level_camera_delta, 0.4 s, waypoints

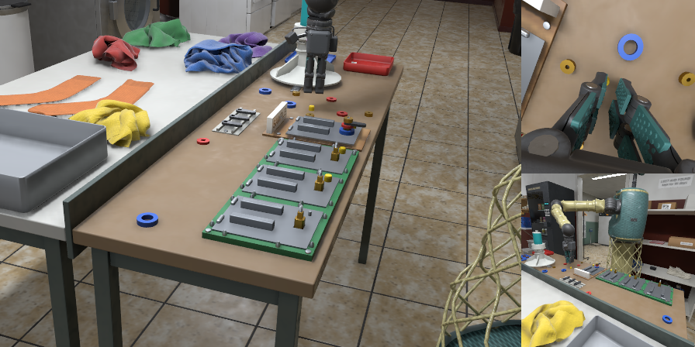R 164 448 1523, 0 100 0, 5 0 100, 15. Camera 515, 2 42 91, 100 -5 0

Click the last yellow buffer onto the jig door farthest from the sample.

R499525495500500500513
